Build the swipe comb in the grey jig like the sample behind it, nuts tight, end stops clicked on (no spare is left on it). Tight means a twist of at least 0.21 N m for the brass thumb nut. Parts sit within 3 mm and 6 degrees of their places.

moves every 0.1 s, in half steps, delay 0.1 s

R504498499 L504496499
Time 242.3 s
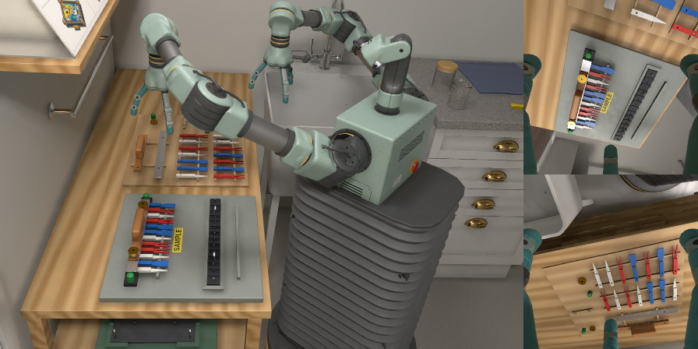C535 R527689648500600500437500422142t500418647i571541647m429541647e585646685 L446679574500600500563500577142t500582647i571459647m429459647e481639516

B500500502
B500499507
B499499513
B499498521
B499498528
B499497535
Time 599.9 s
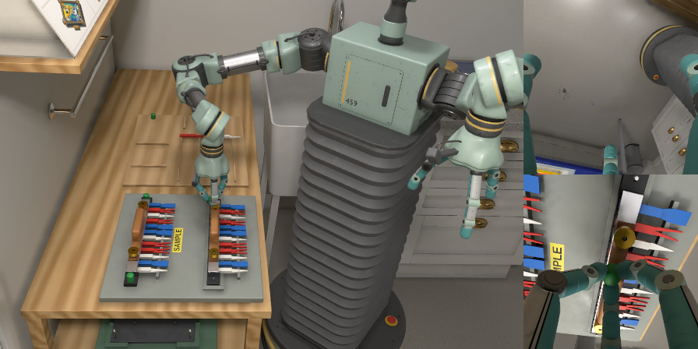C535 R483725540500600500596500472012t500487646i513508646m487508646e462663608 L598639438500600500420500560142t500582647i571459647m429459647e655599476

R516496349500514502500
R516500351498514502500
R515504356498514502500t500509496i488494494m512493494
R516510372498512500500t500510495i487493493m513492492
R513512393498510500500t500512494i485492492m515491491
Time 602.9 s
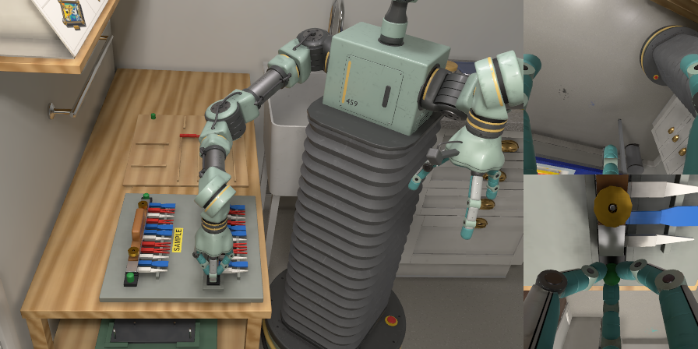C535 R488739485500600500589500455012t500487646i513507646m488508646e490669556 L599639438500600500420500560142t500582647i571459647m429459647e655599476

hold
hold
Rt500509496i489495495
hold
hold
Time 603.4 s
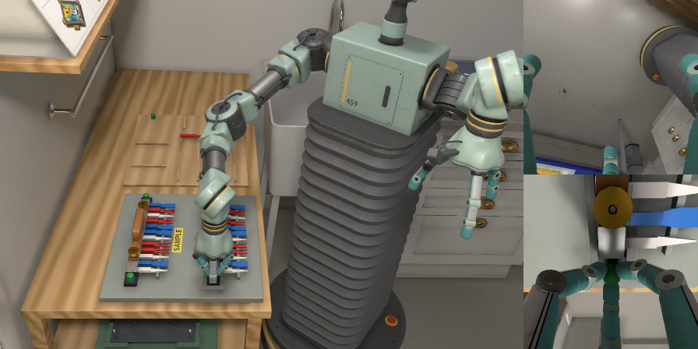C535 R488739485500600500589500455012t500487646i513507646m488508646e491670556 L599639438500600500420500560142t500582647i571459647m429459647e655599476

hold
hold
R499496506
hold
hold
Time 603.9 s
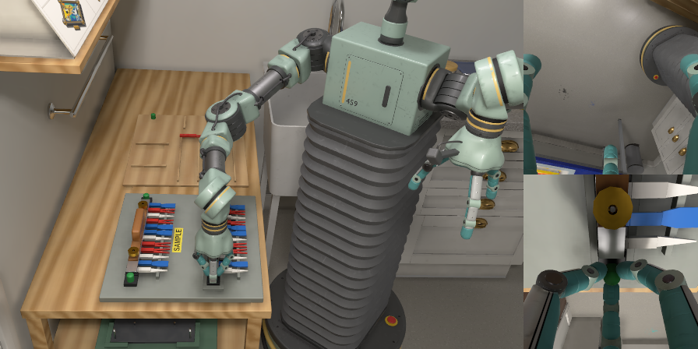C535 R488739486500600500589500455012t500487646i513508646m488508646e491670556 L599639438500600500420500560142t500582647i571459647m429459647e655599476

hold
R499502504t500510495i487493493m512492493
R501506504t500513493i483491490m516490490
R501510504t500514493
R501510504i483491490
R501512504m517490489
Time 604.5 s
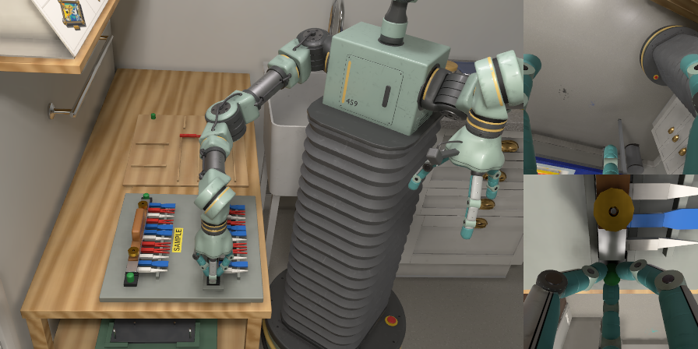C535 R488740486500600500589500455012t500487646i512508646m488508646e491670556 L599639438500600500420500560142t500582647i571459647m429459647e655599476

R501512504
R501514504t500514493i482490489m518489489
R499518504t500516491i479488487m520488487
R499522504t500518490i477487485m522487485
R499524504t500519489i476487484m523486484
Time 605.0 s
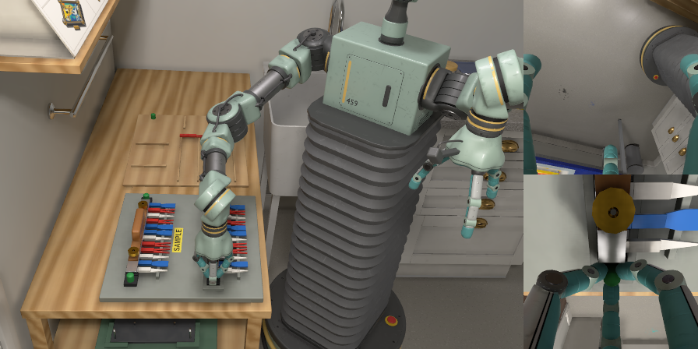C535 R488741486500600499589500455011t500488646i512508646m488508646e491671556 L599638438500600500420500560142t500582647i571459647m429459647e655599476

R499524504
Ri476486484
hold
hold
R499512506
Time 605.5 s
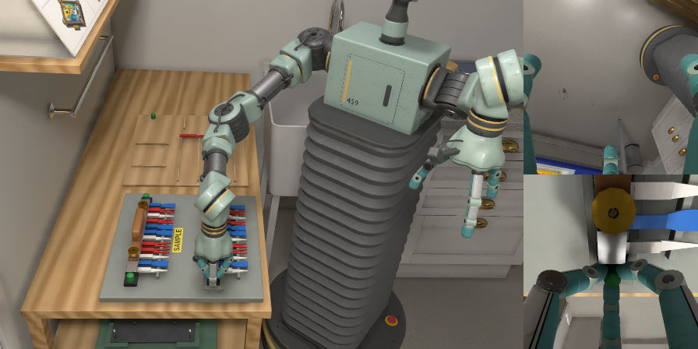C535 R488742486500600499589500454011t500488646i513507645m488508645e492671555 L599638438500600500420500560142t500582647i571459647m429459647e655599476

R499504506
R499498506
R499492504
R501490504
R501488504
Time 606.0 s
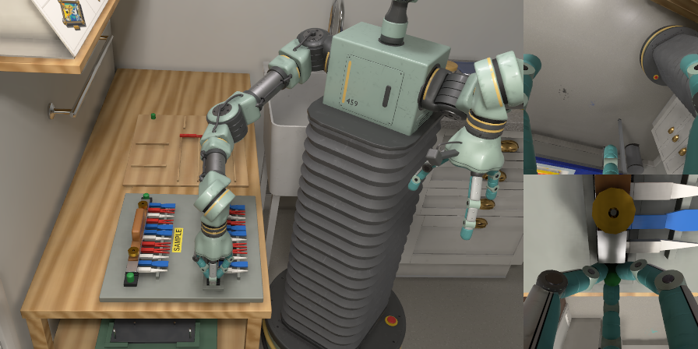C535 R488742486500600500589500455011t500488646i513508646m488508645e491671556 L598639437500600500420500560142t500582647i571459647m429459647e655599476

hold
hold
R499490504
hold
hold
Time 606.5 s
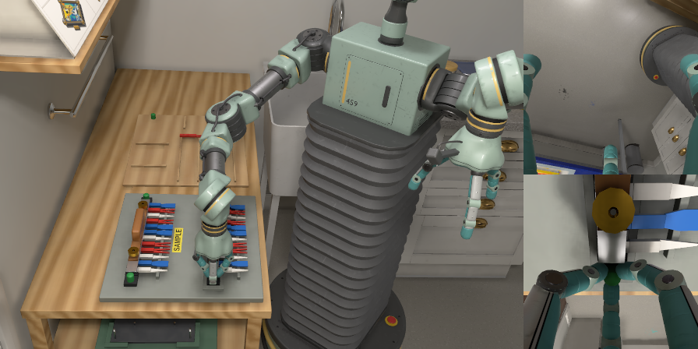C535 R488741486500600500589500455011t500488646i512508646m488508646e491671556 L599639438500600500420500560142t500582647i571459647m429459647e655599476

hold
R499496504
R499498504t500514492i482489488m518489488
R501500504t500505498i493496497m506496497
Rt500499500i501500500m499500500
Rt500498500i502501500m498501500
Rt500497499i502501499m498501499
R501496504t500496499i503502499m497502499
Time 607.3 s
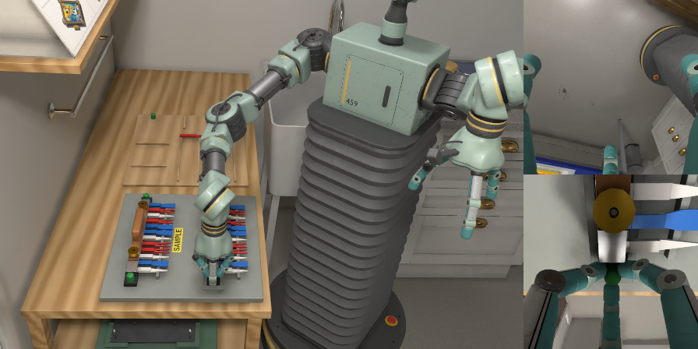C535 R488741486500600500589500455016t500486646i515509646m486509646e491671556 L598639438500600500420500560142t500582647i571459647m429459647e655599476

Rt500495500i504502500m496502500
Rt500496501m497501501
Rt500497501
R501492504
R501484504
R501474504
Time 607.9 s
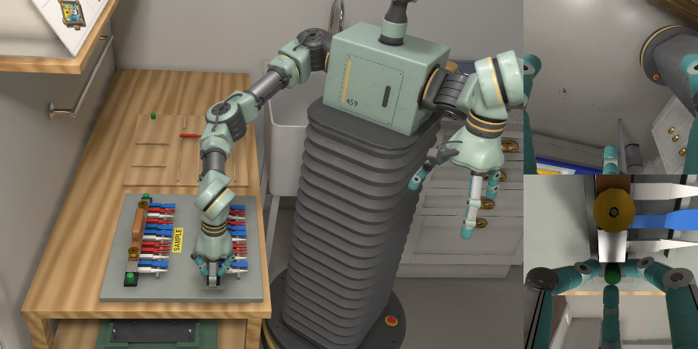C535 R488741486500600500589500455026t500480646i518511646m482511646e491671556 L599639438500600500420500560142t500582647i571459647m429459647e655599476

R501464504i500499500
R501460504
R499460504
R501472506
R501482504
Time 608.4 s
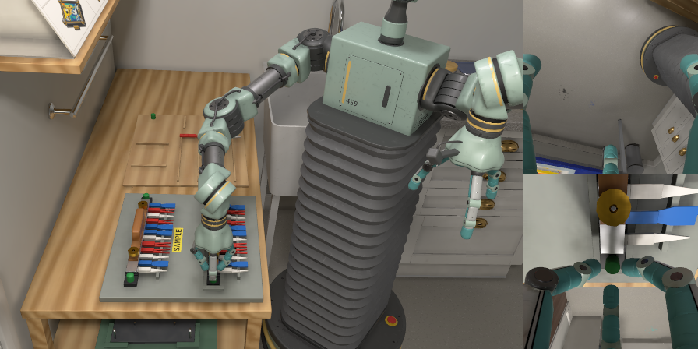C535 R488735486500600500589500455026t500479647i519510646m482511646e489667557 L599639438500600500420500560142t500582647i571459647m429459647e655599476

hold
hold
R501496504
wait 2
R501476504t500499500i500501500m499500500
R499454504
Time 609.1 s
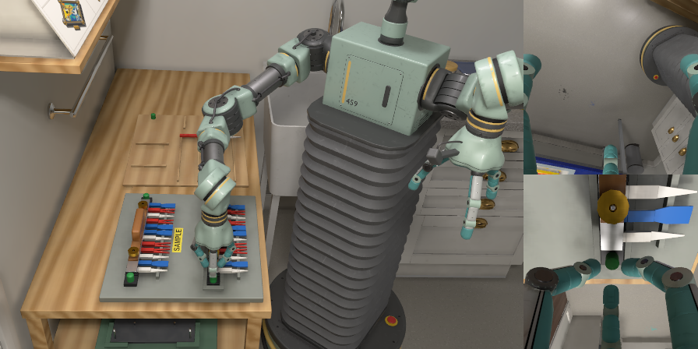C535 R488733486500600500589500455026t500479647i519510646m482511646e488666557 L599639438500600500420500560142t500582647i571459647m429459647e655599476

R499432508t500499500
R498424512500498500500
R495432521
R493446530
R487456545500496500500
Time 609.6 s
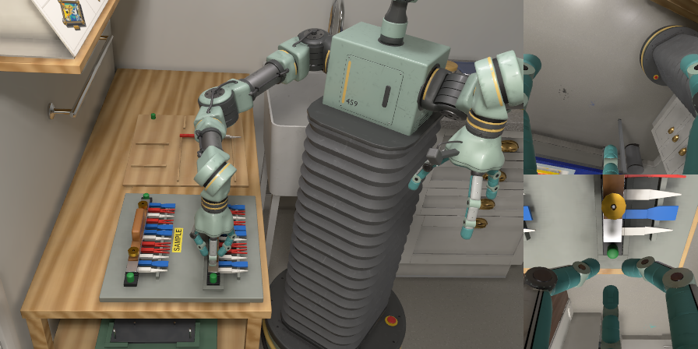C535 R487723487499600500589500455027t500478647i519511646m481511646e485660558 L599639438500600500420500560142t500582647i571459647m429459647e655599476

R483464557
R481468560500494500500
R481474560
R480478564500494498500
R476480579500494498500
